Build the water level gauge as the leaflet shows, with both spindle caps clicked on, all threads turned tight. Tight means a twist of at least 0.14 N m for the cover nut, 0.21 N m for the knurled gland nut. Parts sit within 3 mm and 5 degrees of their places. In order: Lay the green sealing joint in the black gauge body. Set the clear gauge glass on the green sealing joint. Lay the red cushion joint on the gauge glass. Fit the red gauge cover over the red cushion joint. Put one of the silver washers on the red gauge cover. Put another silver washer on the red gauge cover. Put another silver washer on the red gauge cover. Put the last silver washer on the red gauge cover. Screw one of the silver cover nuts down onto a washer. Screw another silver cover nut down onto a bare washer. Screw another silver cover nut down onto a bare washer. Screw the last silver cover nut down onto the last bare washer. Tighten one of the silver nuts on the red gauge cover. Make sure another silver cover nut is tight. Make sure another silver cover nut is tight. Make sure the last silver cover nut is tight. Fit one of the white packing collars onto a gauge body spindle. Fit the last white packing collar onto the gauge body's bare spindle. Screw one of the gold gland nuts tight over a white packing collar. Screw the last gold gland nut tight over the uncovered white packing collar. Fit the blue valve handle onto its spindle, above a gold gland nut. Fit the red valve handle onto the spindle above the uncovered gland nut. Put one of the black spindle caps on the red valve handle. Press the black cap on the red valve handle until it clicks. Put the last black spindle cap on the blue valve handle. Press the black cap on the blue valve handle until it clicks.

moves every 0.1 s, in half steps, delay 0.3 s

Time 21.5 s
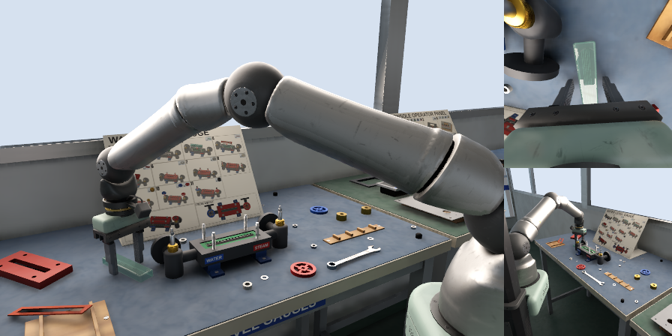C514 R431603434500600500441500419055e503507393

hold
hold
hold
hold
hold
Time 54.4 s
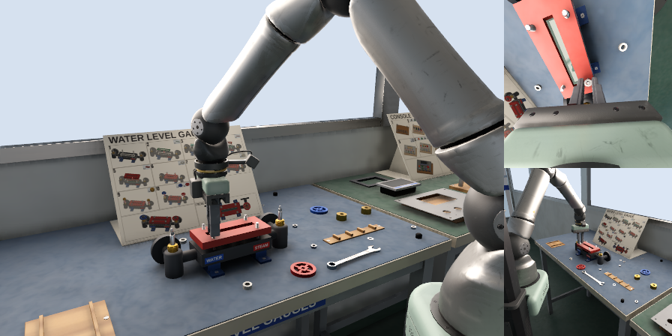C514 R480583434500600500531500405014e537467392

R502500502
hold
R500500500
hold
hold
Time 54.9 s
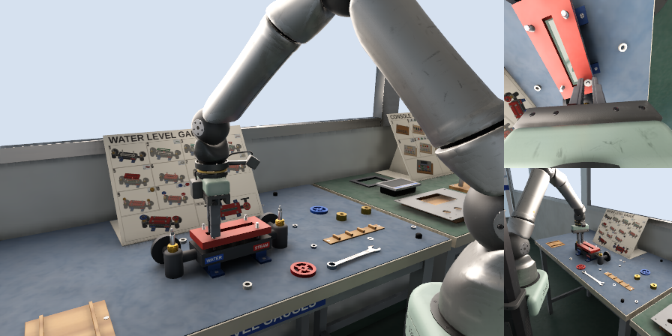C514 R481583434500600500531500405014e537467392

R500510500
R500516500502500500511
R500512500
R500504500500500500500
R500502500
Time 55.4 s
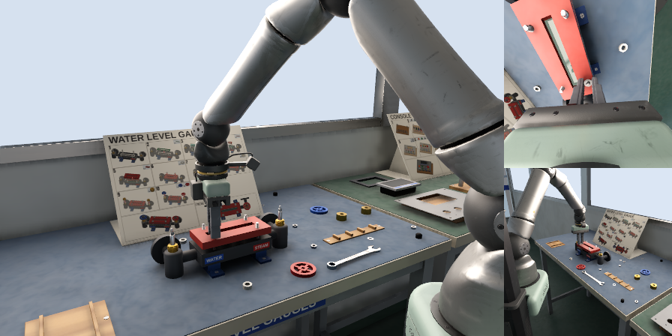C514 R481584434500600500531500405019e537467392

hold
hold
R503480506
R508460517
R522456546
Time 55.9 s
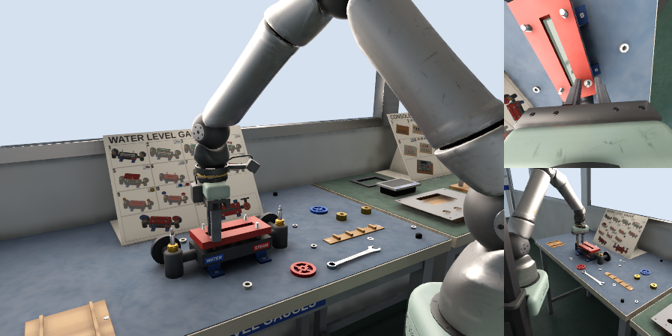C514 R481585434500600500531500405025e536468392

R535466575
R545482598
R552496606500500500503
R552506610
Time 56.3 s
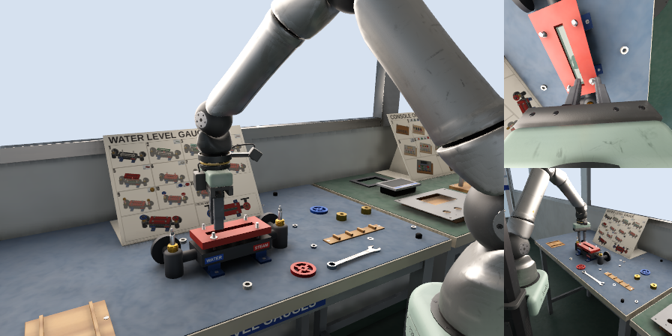C514 R483578438500600500532500405025e540466393

R552508610e505528554
R552510610
R552512610
R552518610
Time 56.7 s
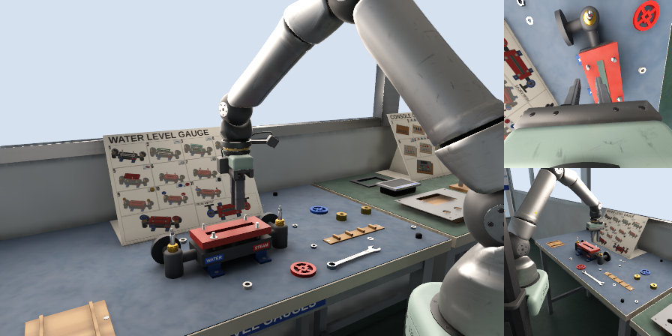C514 R494576461500600500531500405028e543469403

R549526602
R539540581
R527552556
R510550527
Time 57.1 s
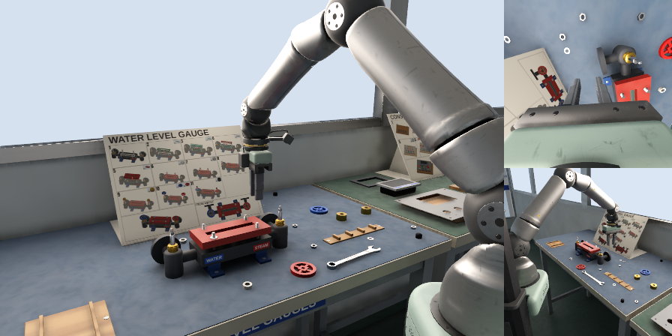C514 R506579486500600500532500405028e545477417

R503538508
R500520500
hold
hold
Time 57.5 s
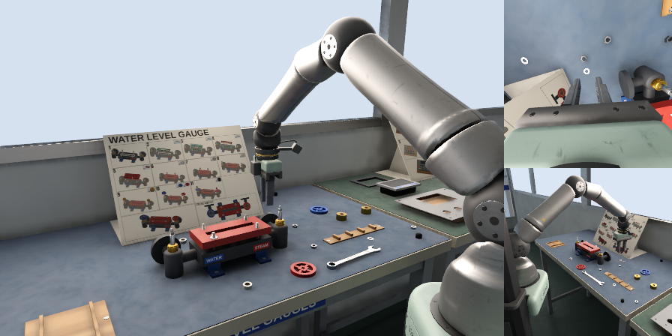C514 R512589499500600500532500405028e546487427

hold
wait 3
R500518500500506500500
R498536500500512500500
R498548500500514500500
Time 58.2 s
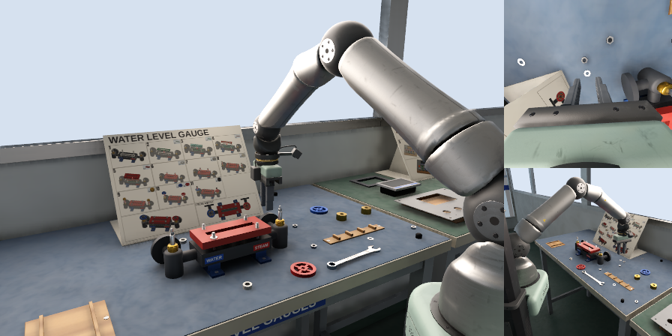C514 R512592499500600500532500405028e546488428

R498548502500512500500
R498538500
R498524500
R500512500
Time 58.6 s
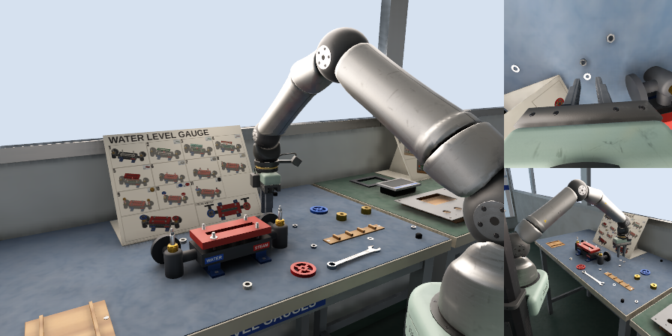C514 R512598499500600500524500403028e544492429

hold
R500504500500500500481
hold
hold
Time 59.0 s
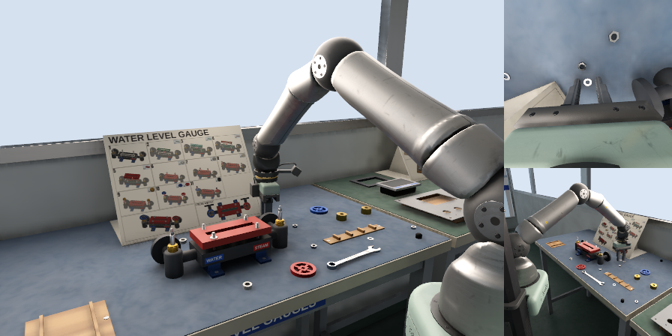C514 R511604499500600500522500402028e543495431

hold
hold
hold
R500480498500500500505
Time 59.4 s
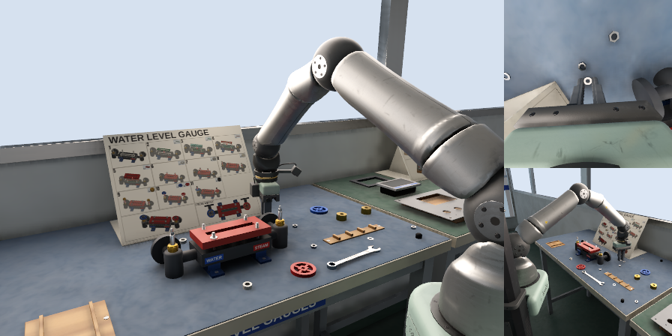C514 R511604499500600500522500402014e543495431

R499454494
R492426477500502500500
R484414455
R476418430500502500500
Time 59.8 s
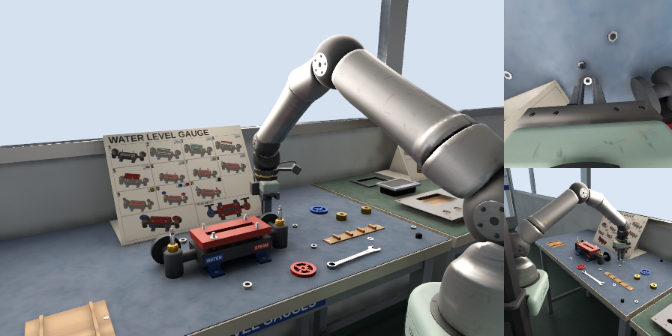C514 R511601499500600500522500402014e543494430

R468432413500504500500
R463450399498504498500
R462464393498504498500
R465476403500504500500
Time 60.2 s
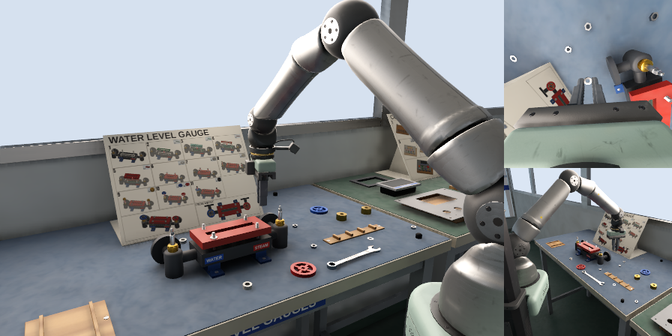C514 R507584487499600501520501402014e545481420

R471486418500504500500
R481502447
R492514473
R497512490
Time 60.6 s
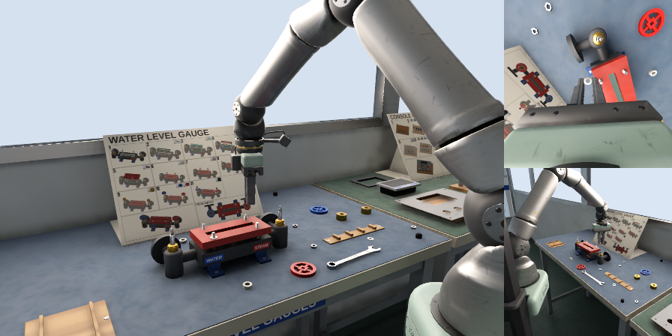C514 R499576465500600501517501401014e544469405

hold
hold
R500500500
hold
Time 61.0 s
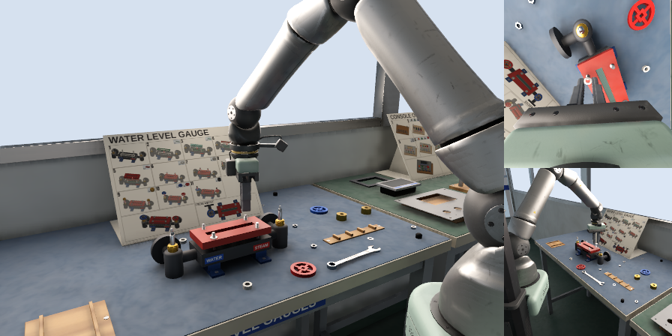C514 R497578459500600500516500401014e544468401

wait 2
R498510500
R496518500
R496520500
R498516500
R498510500
hold
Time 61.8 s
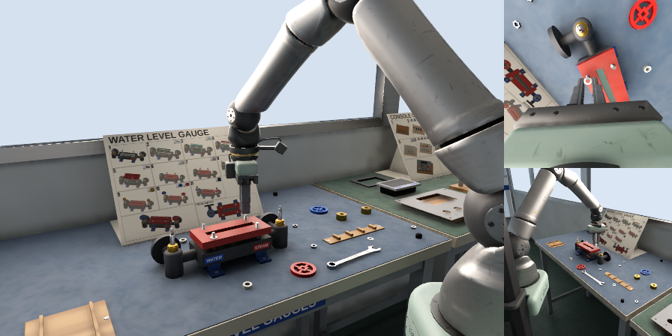C514 R497580459500600500516500401014e543468402

R500502500
R500502498
hold
R502500498
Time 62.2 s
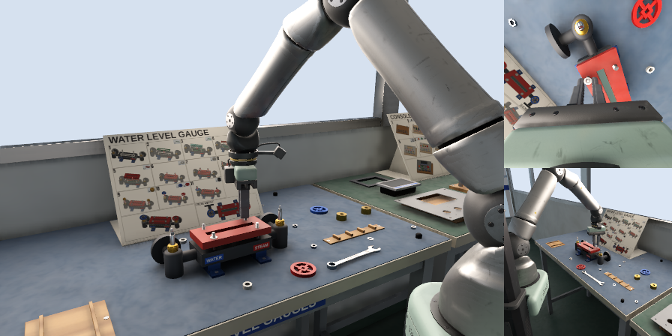C514 R496582459500600500516500401014e542470403

R502502500
R502502502
hold
R500500500
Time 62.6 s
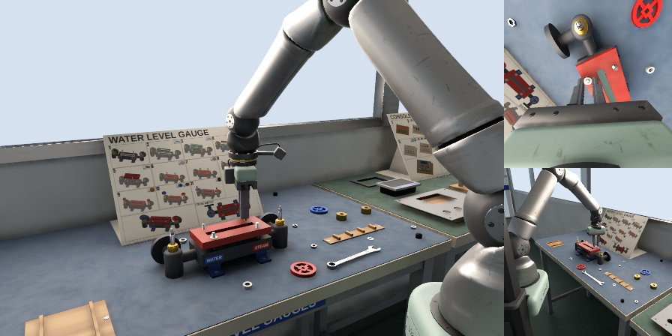C514 R496583459500600501516500401014e542469402

hold
hold
R500508500
R500516500500500500511
R500512500
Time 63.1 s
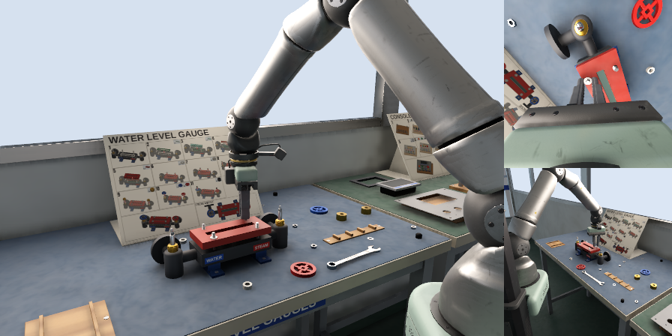C514 R497583459500600500516500401014e542470403

hold
hold
hold
hold
R500480500500502500500
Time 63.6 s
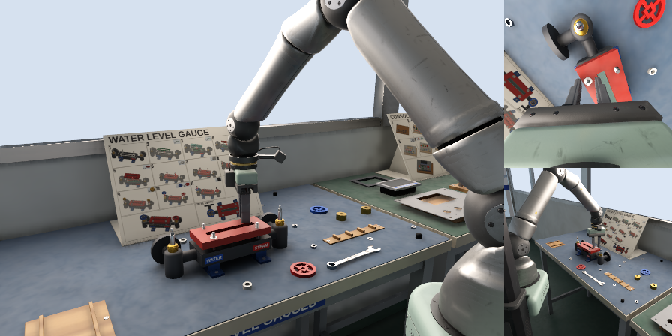C514 R497585459500600500516500401025e541470403

R506456501500504500500
R526440504500512500500
R551440507500520500500
R581460513500532500500
R604488517498544500500
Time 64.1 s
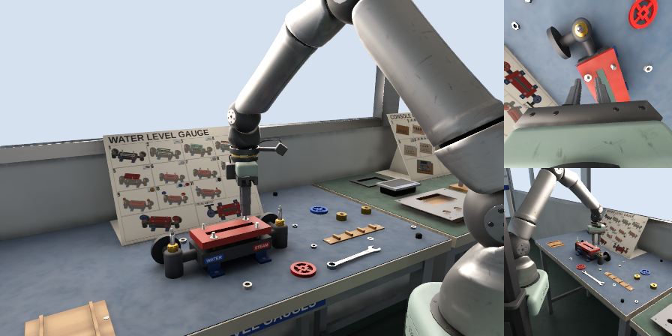C514 R498579459500600500514500401025e543468402

R614510520498548500500
R614522518500548500503e524490500
R614528518500548500500
R614530518500548498500
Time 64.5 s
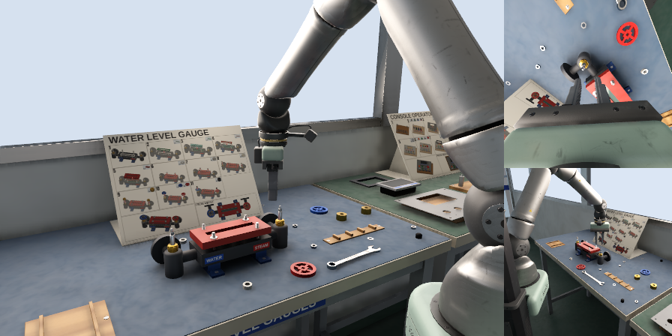C514 R517572462500600500486500401025e552462398

R616530520500548498500
R614528518500546500500
R616528518500548500500
R614530518500548498500
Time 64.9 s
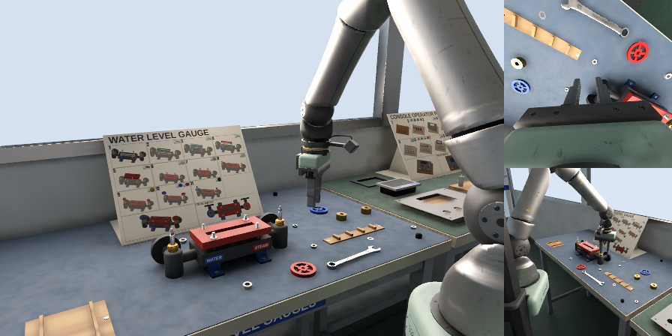C514 R543578466500600500451500413028e558460399

R602532517500542498500
R588534514500536500500
R559534509500524500500
R530530503502512500500
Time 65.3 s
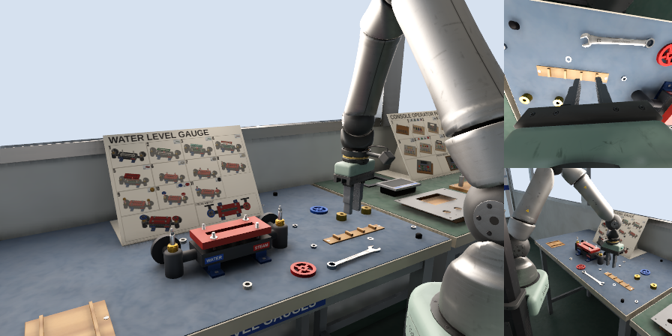C514 R568585470500600500423500436028e563462406

R510518501
hold
hold
hold
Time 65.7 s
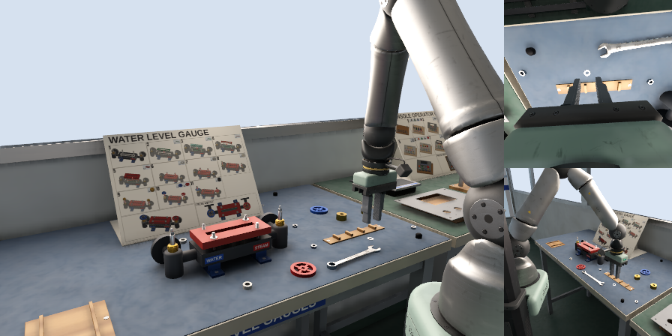C514 R579592472500600500414500449028e567465413

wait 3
R498518500
R498536502
R500546502
R500546500500502500500
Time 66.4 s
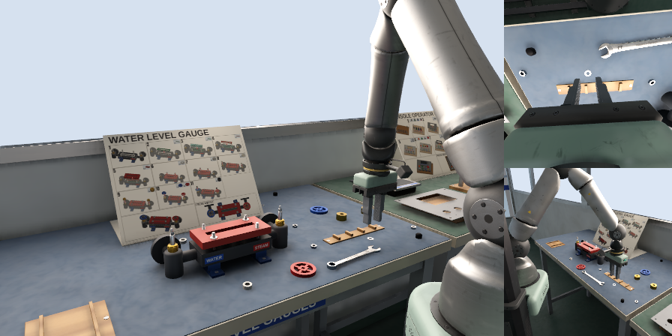C514 R579592472500600500414500449028e567466413

R500538500
R498524500
R500510500
R500504500
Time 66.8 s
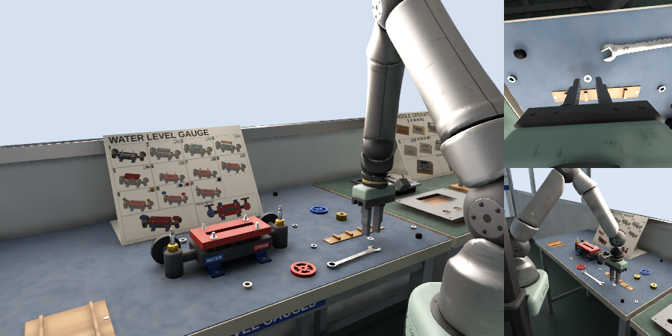C514 R579601472500600500414500449028e566470419

R500504500500500500481
hold
hold
hold
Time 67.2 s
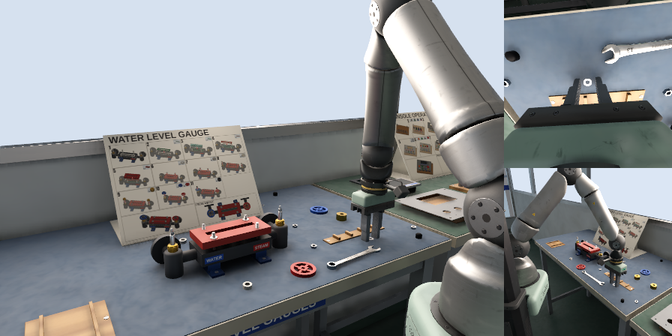C514 R579604472500600500414500450028e566472421

hold
hold
R491484495
R481464488
R464458477
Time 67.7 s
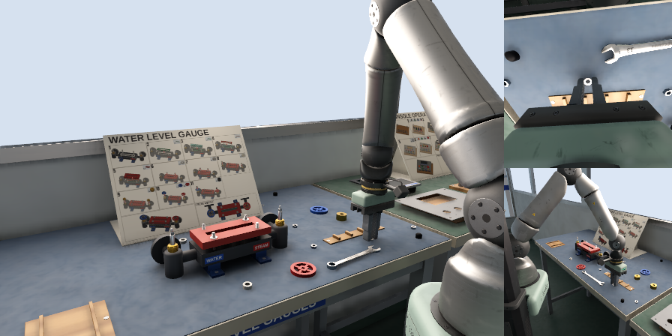C514 R579604472500600500414500450014e566472421

R453466470
R459478474
R472486480
R466488479
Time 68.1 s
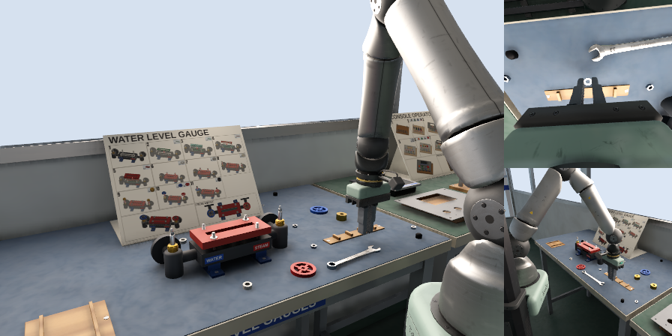C514 R573597469500600501414500450014e564468415

R451484472
R430478462
R412472456
R397468453498500500500
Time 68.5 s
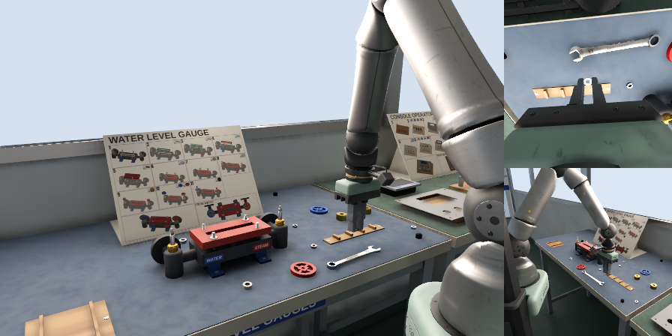C514 R565594463500600500414500450014e561464408

R392468458
R388468464
R389468468
R385468474
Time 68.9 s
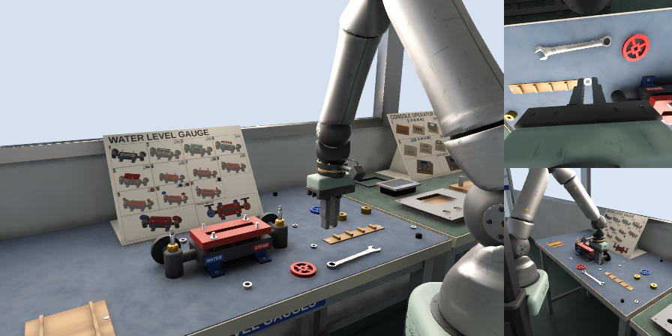C514 R544587454500600500414500450014e555460397

R384468480
R384470484
R386472488
R393474494
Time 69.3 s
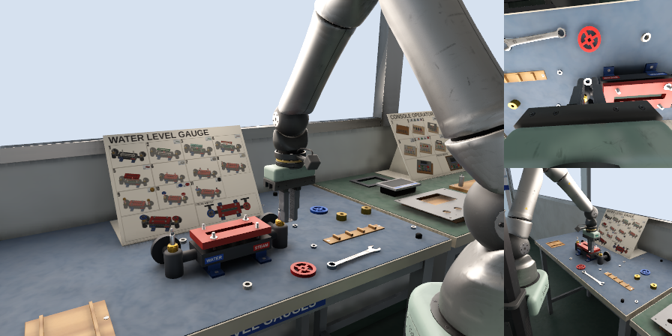C514 R519580447500600500414500450014e549460388

R409478498
R436484500
R458490500
R462492501
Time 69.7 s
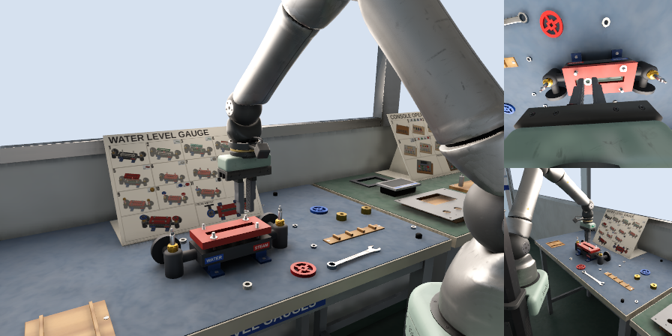C514 R495574445500600500414500450014e540463385

R456494502
R444506501
R436520502e454536502
R454532502e460534504
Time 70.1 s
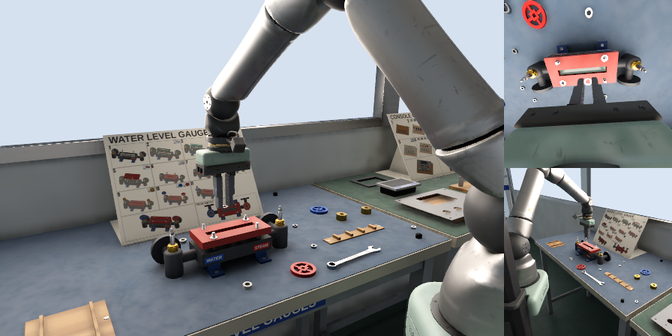C514 R484571445500600500414500450014e535466385

R480536500
R496522500
R500508500
hold
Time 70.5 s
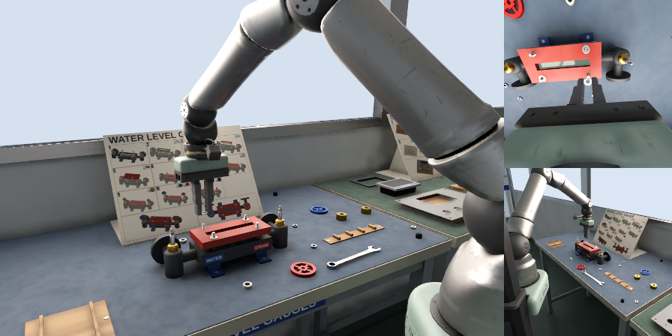C514 R473576445500600499414500450014e526473386

hold
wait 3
R500508502
R498518504
R498520502
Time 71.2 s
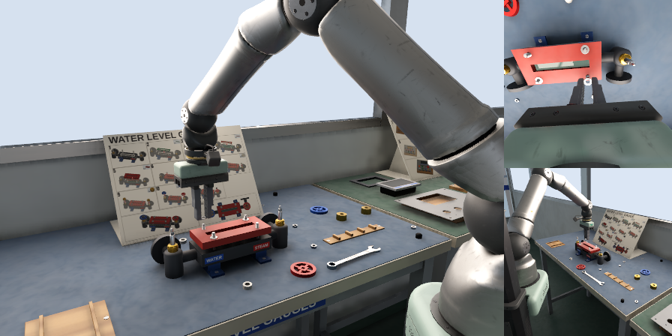C514 R473578446500600500414500450014e525474387

R500514500
R500508500
R500504502
R500502500
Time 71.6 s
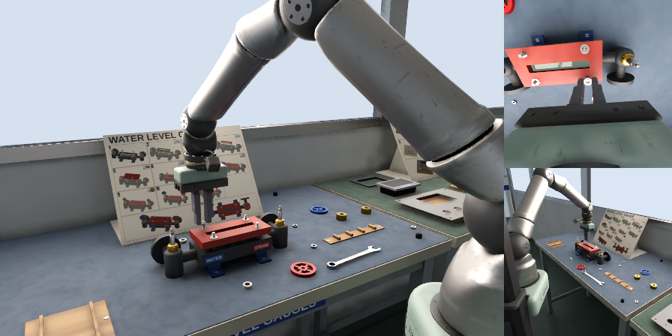C514 R473582446500600499414500450014e524476388

hold
R500502498
hold
R502502500
R502502502
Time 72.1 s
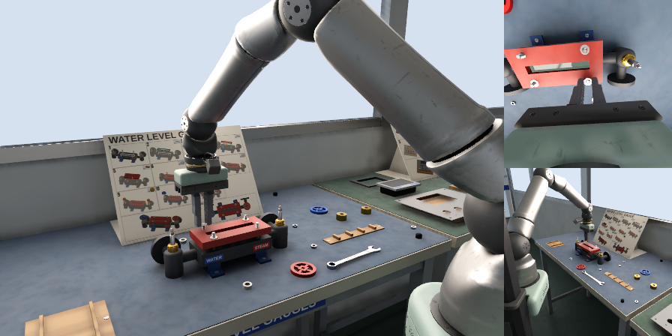C514 R473583446500600500414500450014e524476388

hold
hold
R498500500
hold
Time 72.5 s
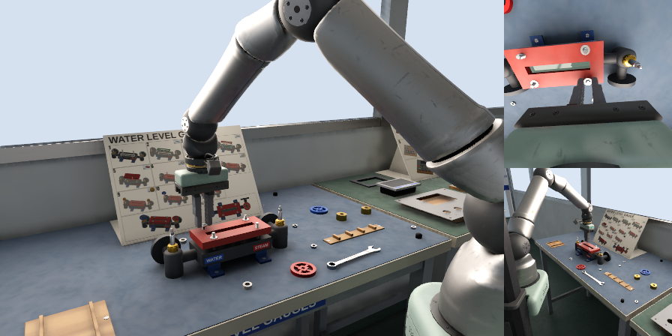C514 R473583446500600500414499450014e524476388

R500500500
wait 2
R500508500
R500516500500500500511
R500512500
R500504500
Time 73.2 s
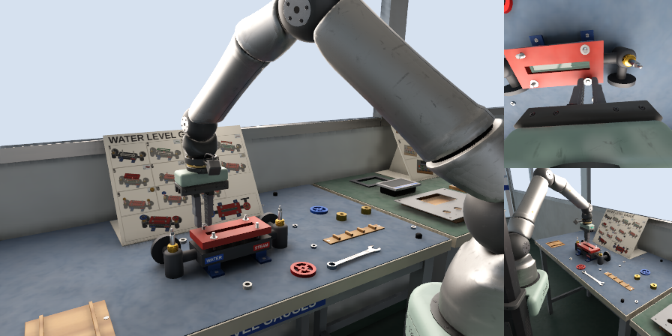C514 R473583446500600500414500450014e524476388

hold
hold
hold
R502480504502498500500
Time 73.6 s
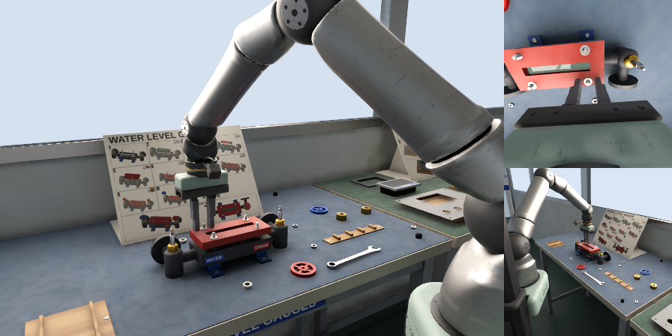C514 R473585446500600500414500450025e523477389

R505456516502494502497
R516440545507486505500
R525440578511478507500
R533450597515472511500
R538460609515466513496
